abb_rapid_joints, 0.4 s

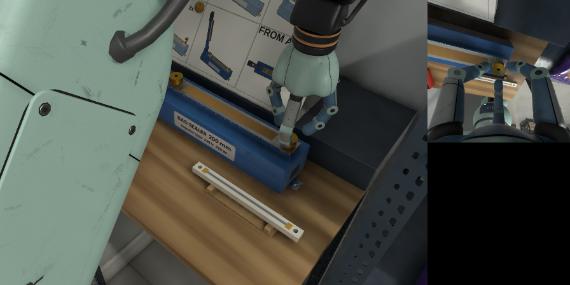R joints 16 27 82 3 62 111, 519 -153 118, -1 0 -100, -63 -78 0, 36, tips 0 -26 147, 22 13 146, -23 13 147. Torso joints 239. Base. Camera 48 -141 517, 70 17 -70, 28 -96 4
MoveAbsJ [16.3,27.5,82.0,2.9,62.0,111.2], vmax, fine, tool0;
g_MoveTo 36.1;
Set_thumb [0.0,-26.1,147.0];
Set_index [22.5,12.8,146.4];
Set_middle [-22.8,12.9,146.7];
Set_torso [239.4];
Set_base [0.0,0.0,0.0];

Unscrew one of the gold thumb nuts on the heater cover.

MoveAbsJ [16.2,28.6,82.7,2.7,60.3,134.0], vmax, fine, tool0;
g_MoveTo 33.3;
Set_thumb [0.0,-23.1,147.0];
Set_index [20.5,11.8,146.4];
Set_middle [-20.8,11.9,146.7];
Set_base [-0.1,0.0,0.0];
